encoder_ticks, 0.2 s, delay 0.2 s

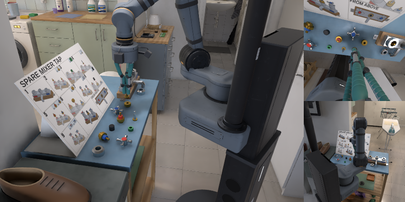R joints 4 -59 8 118 -17 63 -50, 380 220 110, 0 1 -100, 100 -5 0, 4. Torso joints 736. Base. Camera -286 796 563, 58 -64 -50, -73 -68 2
2097,1380,2136,3391,1859,2767,1475,4,736,0,0,2048

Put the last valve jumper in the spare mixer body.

2203,1469,2154,3321,1831,2833,1263,0,736,0,0,2048
